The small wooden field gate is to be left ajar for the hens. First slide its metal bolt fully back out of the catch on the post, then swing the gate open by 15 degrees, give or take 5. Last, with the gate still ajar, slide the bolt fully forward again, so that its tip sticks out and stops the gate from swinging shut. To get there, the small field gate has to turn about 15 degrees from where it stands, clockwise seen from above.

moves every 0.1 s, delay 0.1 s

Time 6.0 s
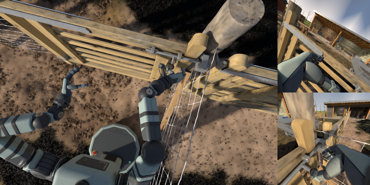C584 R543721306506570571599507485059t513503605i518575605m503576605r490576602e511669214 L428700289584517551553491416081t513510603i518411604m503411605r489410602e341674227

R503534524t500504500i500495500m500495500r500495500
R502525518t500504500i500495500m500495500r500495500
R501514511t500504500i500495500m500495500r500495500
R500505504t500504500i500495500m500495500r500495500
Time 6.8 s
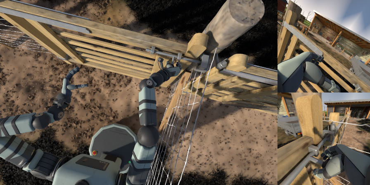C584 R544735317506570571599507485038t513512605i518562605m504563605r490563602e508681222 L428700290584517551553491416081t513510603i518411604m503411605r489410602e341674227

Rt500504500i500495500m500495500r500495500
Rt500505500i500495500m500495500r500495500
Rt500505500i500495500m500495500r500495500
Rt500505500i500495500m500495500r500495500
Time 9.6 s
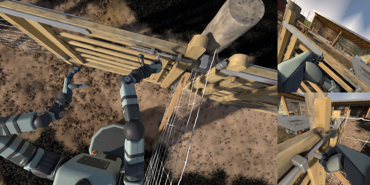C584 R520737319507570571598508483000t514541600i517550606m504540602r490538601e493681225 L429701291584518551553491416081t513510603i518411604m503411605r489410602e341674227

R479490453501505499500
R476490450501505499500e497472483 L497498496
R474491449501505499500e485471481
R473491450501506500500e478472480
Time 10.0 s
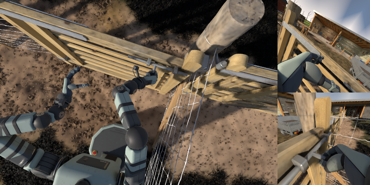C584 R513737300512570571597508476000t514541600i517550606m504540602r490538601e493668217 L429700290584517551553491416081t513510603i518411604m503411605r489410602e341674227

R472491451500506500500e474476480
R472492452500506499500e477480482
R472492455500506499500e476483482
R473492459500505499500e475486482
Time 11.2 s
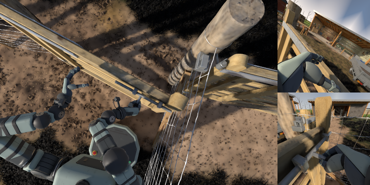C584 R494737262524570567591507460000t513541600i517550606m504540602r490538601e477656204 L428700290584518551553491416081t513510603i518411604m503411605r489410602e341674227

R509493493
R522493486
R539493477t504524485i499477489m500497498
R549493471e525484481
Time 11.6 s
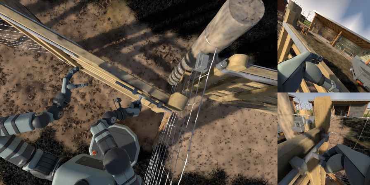C584 R498737260523570567592507461000t513538601i517547606m504538601r491537600e483653202 L426701291584517551553490416081t513510603i518411604m503411605r489410602e341674227

R550493470i499477488r500499499e522484479
R543493474e522489484
R530493481
R520493485
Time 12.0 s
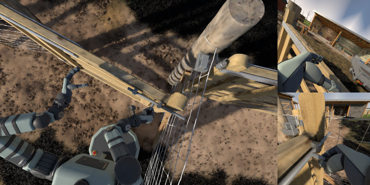C584 R515737252522570568592508461000t513534602i517543604m504537601r491536600e491649196 L428700290584517551553491416081t513510603i518411604m503411605r489410602e341674227

R518493486
hold
hold
Rt505531482i499485491
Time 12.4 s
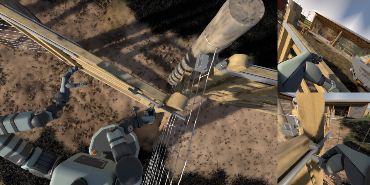C584 R516737252523570568592507461000t513531603i517539603m504536600r491536600e493649196 L426701291584517551553490416081t513510603i518411604m503411605r489410602e342673227

R515492487t503526488i499489494
R513493488t501511497i500497499
R512493490t500502499i500502500m500501500
R508495492501500500500t501503499r500501500
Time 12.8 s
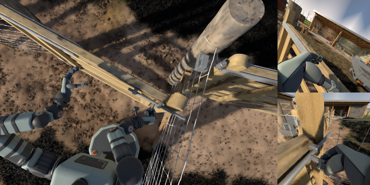C584 R517736251524570567592506460000t512524604i517538603m504536600r491536600e492649196 L427701291584517551553491416081t513510603i518411604m503411605r489410602e342673227

R504497495i500503500m500502500r500502500
R500499498t501510498m500502501
R498501500t502510498i500504501m500504501r500504500
R497502502t502506499i500510502m501511503r499510501
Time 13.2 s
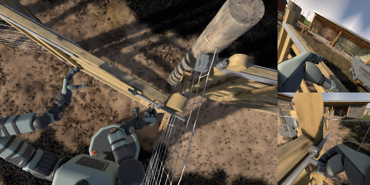C584 R517736250524570568592507460007t512520604i517541603m504538600r491537599e491649196 L428700290584517551553491416081t513510603i518411604m503411605r489410602e341674227

R497502502t501499499i500516502m500516503r499514502
R497501501t501491500i500518502m500519504r499522502
Rt500486501i500516501m499518503r500517502
R498497498t500485501i500514500m499516502r500517501
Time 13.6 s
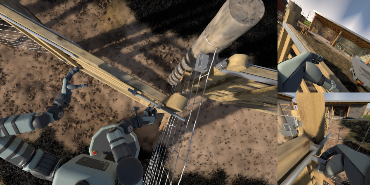C584 R515737252524570568592507461025t513519604i517558605m505555604r489555602e490650197 L428700290584517551553491416081t513510603i518411604m503411605r489410602e341675227

R498495495t499486501i500513500m499515501r500513501
R498491490t500487500i500513500m499514500r500514500 L502499498
R498488486t500490500i500511500m500511500r500513500
R496485483
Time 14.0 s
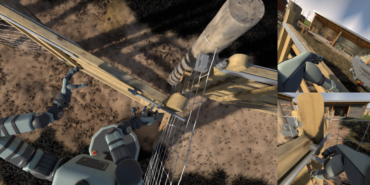C584 R514734249524570568592507461059t513503605i517574606m503574606r490572603e490647193 L428700290584517551553491416081t513510603i518411604m503411605r489410602e341675227

R494482481t500498500
R493481481t500501500
R494482482
R496486485
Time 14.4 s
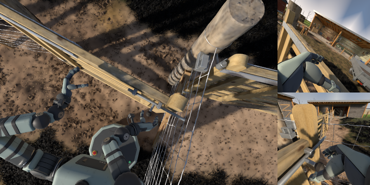C584 R511726242524569568592507460067t513499605i517579605m504578606r490579602e489643182 L428700290584517551553491416081t513510603i518411604m503411605r489410602e341675227

R498490489
R499495494 L501499499
hold
hold
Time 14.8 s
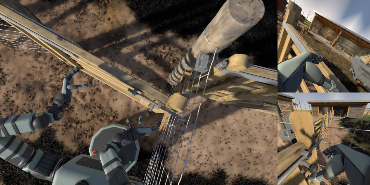C584 R510723238524569568592507460066t513500605i517579605m504578606r490579602e490641178 L428700290584517551553491416081t513510603i518411604m503411605r489410602e341675227

hold
hold
hold
hold
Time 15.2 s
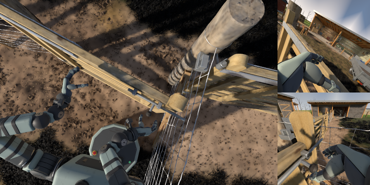C584 R510723238524569568592507460066t513500605i517579605m504578606r490579602e490641178 L428700290584517551553491416081t513510603i518411604m503411605r489410602e341675227

hold
hold
hold
hold
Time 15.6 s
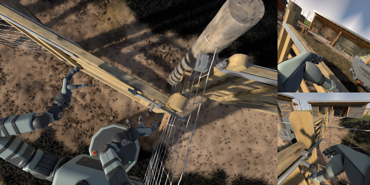C584 R510723238524569568592507460066t513500605i517579605m504578606r490579602e490641178 L428700290584517551553491416081t513510603i518411604m503411605r489410602e341675227

hold
hold
hold
hold
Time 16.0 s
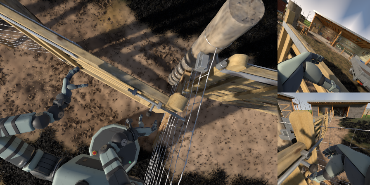C584 R510723238524569568592507460066t513500605i517579605m504578606r490579602e490641178 L428700290584517551553491416081t513510603i518411604m503411605r489410602e341675227

done
